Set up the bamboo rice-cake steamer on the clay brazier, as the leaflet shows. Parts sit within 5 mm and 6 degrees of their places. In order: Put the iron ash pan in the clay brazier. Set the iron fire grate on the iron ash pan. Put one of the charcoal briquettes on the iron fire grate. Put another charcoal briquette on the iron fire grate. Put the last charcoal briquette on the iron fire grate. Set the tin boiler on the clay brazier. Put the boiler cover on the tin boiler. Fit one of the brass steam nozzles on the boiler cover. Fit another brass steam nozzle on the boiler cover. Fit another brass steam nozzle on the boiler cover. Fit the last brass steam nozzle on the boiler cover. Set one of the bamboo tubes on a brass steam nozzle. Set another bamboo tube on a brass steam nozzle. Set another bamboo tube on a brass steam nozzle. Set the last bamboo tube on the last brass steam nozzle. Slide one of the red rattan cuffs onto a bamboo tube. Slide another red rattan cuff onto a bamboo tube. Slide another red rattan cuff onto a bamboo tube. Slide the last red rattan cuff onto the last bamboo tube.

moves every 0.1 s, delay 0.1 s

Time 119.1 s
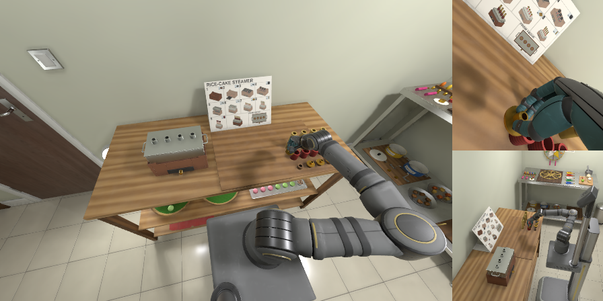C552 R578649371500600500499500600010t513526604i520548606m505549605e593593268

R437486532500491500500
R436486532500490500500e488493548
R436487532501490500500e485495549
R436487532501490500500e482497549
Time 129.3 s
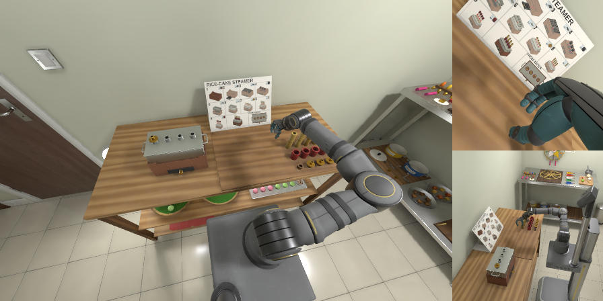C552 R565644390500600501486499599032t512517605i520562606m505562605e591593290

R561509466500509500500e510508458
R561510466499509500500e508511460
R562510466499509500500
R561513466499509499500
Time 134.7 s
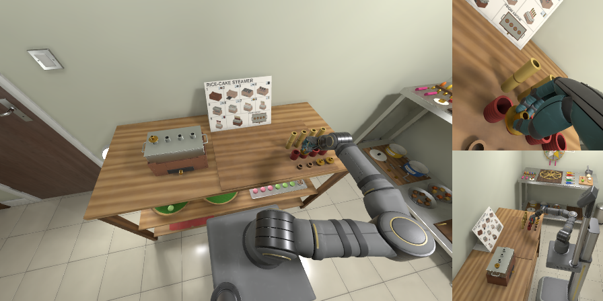C552 R597651372500600500502500600009t513528605i521548605m505551605e595599268

R439486536500490500500e495492538
R439487536500490500500
R439487536500490500500
R438487535500490500500
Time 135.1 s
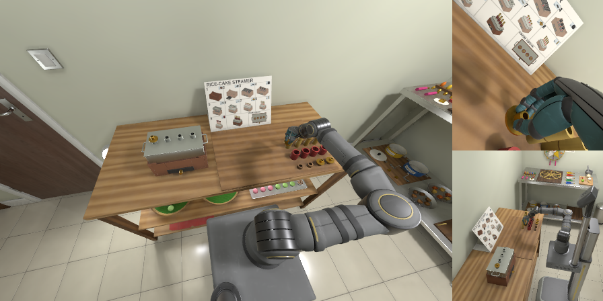C552 R578646384500600500490500600009t513528605i521548605m505551605e593595281

R438487534501490501500e484495544
R437487532501490501500e482497543
R436487530501490501500e479498543
R435486528500490500500e476497541
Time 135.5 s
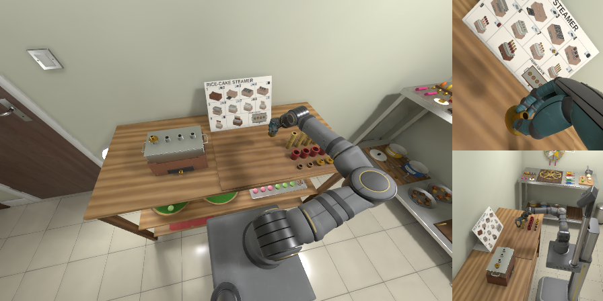C552 R557642395500600500479500598009t513528605i521548605m505551605e589593295

R434486525500489500500t502511496m500494497e473497540
R433485521500489500500e471497538
R432485517501489500500e470497534
R432485513501489500500e468497532
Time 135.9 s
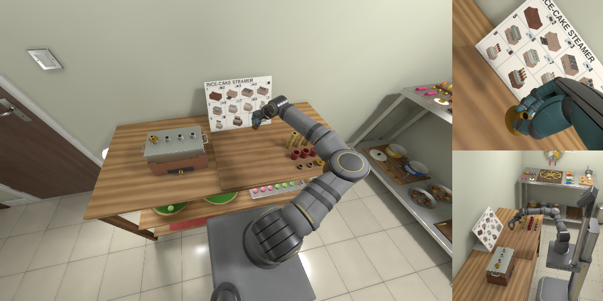C552 R536637404500600499467500595009t513528604i521548605m506550605e580592309

R431485508500488500500e467497529
R431484504500488500500e467497526
R431484499500488500500e467496523
R431484494500488501500e467495520
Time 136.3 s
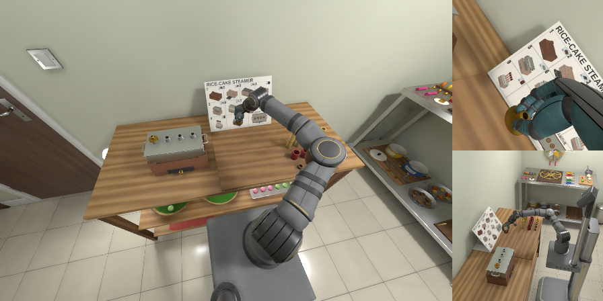C552 R514632407500600499455501589009t513528604i521548605m506550605e570591319

R431484489500488501500e467495517
R432484484500488501500e468494514
R434484480501488500500e469494512
R435484475501488500500e470493510
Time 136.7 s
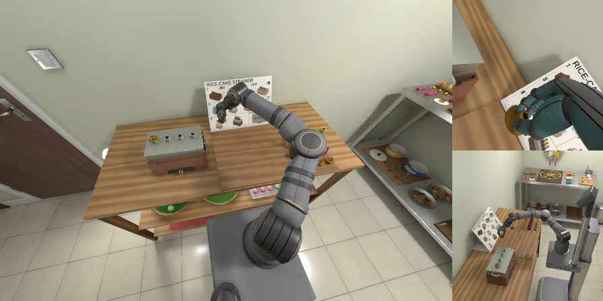C552 R491627404500600499444500583009t513528604i521548605m506550605e559589325

R436485472500489500500e470493508
R437485470500489500500e468493507
R438485468500489501500e468493506
R439485467500489501500e466494505
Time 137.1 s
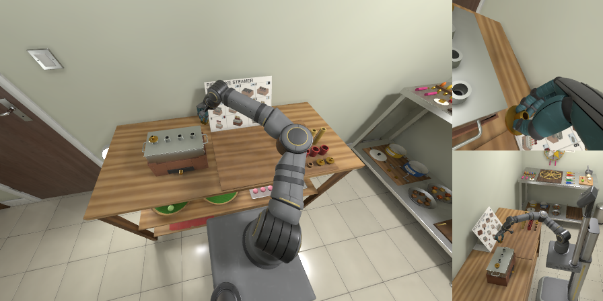C552 R470623396500600500433500574009t513528604i521548605m506550605e548587328

R439485467500489501500e463495504
R439485467500488500500e460496502
R440487468500489500500e458498501
R442491468500489500500
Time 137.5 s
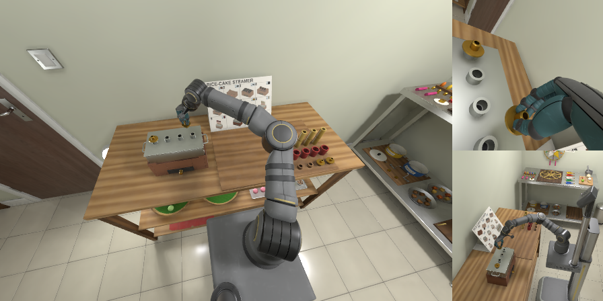C552 R449618386500600500424500565009t513528604i521548605m506550605e537585330

R450499473500491501500
R462508479500493501500
R477512487
R489509494500497500500
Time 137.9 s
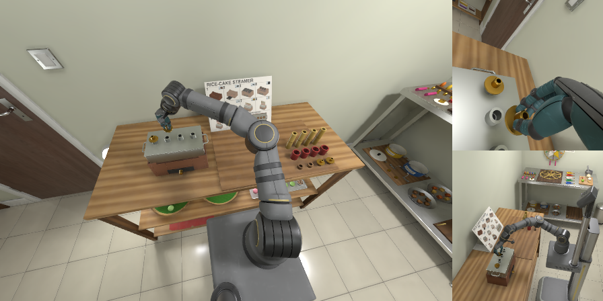C552 R432617376500600500418500557009t513528604i521548605m506550605e524585330

R496504498500499500500
hold
hold
R501499500
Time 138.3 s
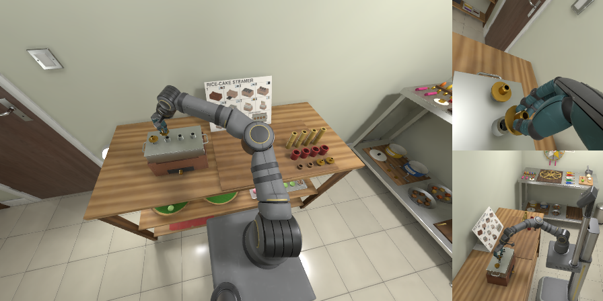C552 R429620375500600499416500555009t513528604i521548605m506550605e522586330

hold
hold
R502499500
R503499499
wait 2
Rt503511497i498493498
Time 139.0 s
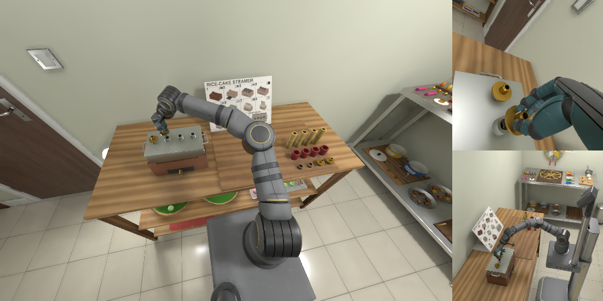C552 R429620375500600500416500555009t513528604i521548605m506550605e523586330

hold
hold
R501503501500500501500
R501508500499500502500
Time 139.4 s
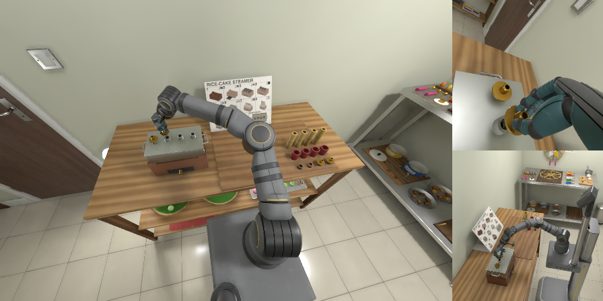C552 R429620375500600500416500555009t515528604i521548606m506550605e523586330

R501512500
R501514500
R500515500t500512496e503508503
R501516500e503509504
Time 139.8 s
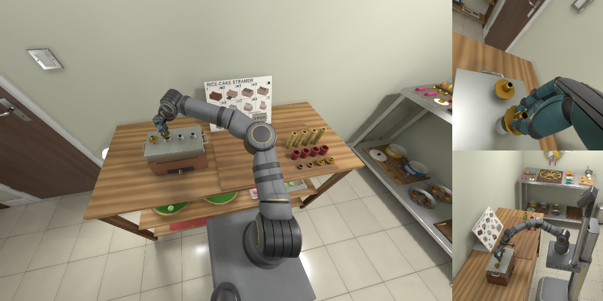C552 R429623375498600499417499555009t515528604i521548606m506550605e524587331

R501513500
hold
hold
hold
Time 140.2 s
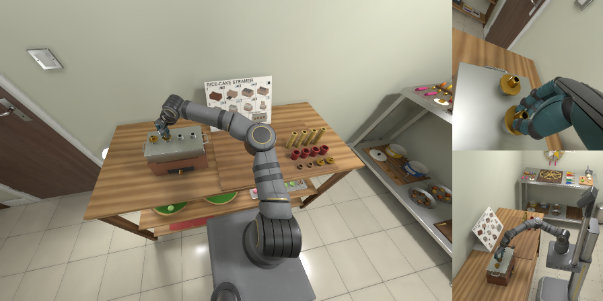C552 R429628375498600499416499555009t514528604i521548606m506550605e525590332

Rt500509498i498495498m500496499
Rt500503499i499498499m500499499
Rt500499500i500501500m500501500
Rt500499500i500501500
Rt500498500i500502500m500502500
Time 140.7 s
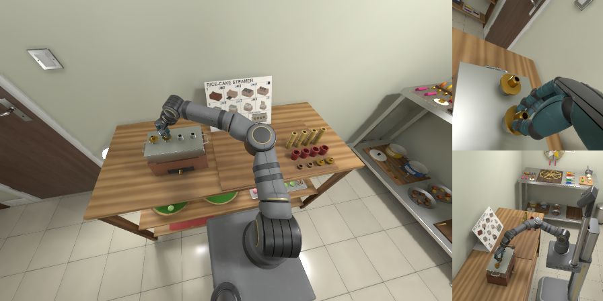C552 R429628375498600499416499555012t514526605i521549606m506551605e525590332

Rt500498500i500502500m500503500
Rt500494500i500507500m500506500
Rt500491500i499513499m500510500
Rt500493500i499510499m500507500
Rt499496500
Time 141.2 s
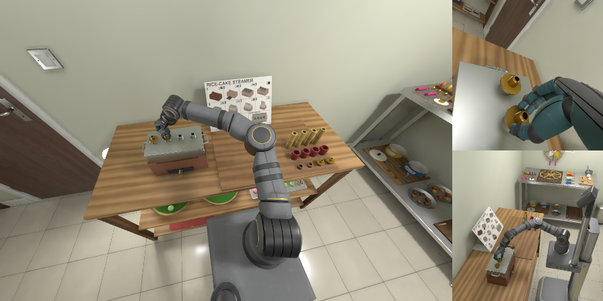C552 R429628375498600499416499555027t513519605i521559606m506559605e525590332

hold
hold
R501497500
R502487501
R507477503500501500500
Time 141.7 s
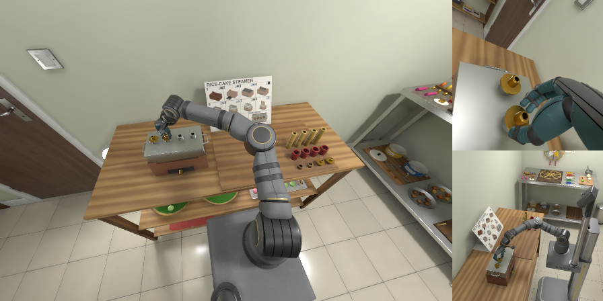C552 R429627375498600499416499555032t513517605i520562605m506561605e525590332

R522475512500503500500
R540480522500506500500
R554490530500508500500e536497499
R560497534500510500500e539501499
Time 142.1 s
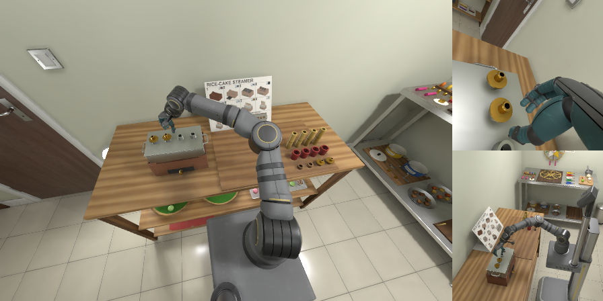C552 R437620379498600499419499558032t513517605i520562605m506561605e528587331

R562503535500510500500e539503498
R563506535500510499500e537504497
R564507535500510499500e535505496
R564507535500510499500e532506495
